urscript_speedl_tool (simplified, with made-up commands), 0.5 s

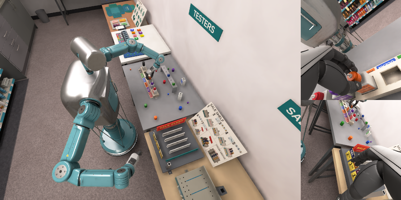R -116 927 166, 0 100 0, 43 0 91, 96, tips 15 -12 123, 21 106 124, 4 106 125. L -24 1014 962, -3 100 1, 84 2 54, 21, tips 15 -29 125, 24 -65 126, 6 -65 125. Base. Camera 1114, -2 83 56, 100 2 0

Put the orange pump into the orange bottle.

right: speedl(in_tool([0.000, 0.000, 0.000, 0.00, 0.00, 0.00]), a=5)
right: rq_move(0)
right: set_thumb([0.000, 0.000, 0.000])
right: set_index([0.000, 0.000, 0.000])
right: set_middle([0.000, 0.000, 0.000])
left: speedl(in_tool([0.001, -0.001, 0.000, 0.00, -0.02, -1.01]), a=5)
left: rq_move(158)
left: set_thumb([-0.001, 0.018, 0.000])
left: set_index([0.000, -0.017, 0.000])
left: set_middle([0.000, -0.017, 0.000])
set_base([0.000, 0.000, 0.000])
